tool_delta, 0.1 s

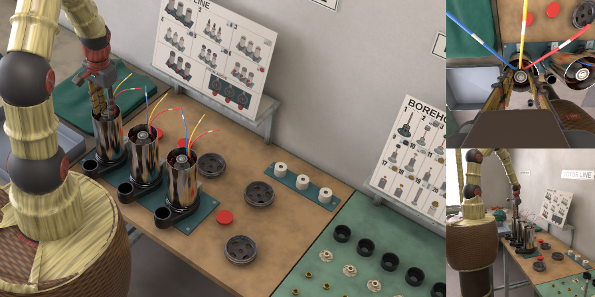R -308 1351 1399, 0 100 0, 80 0 -60, 38. Base. Camera 1594, 3 73 68, 100 -4 0

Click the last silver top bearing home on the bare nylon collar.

R500500497500500500507
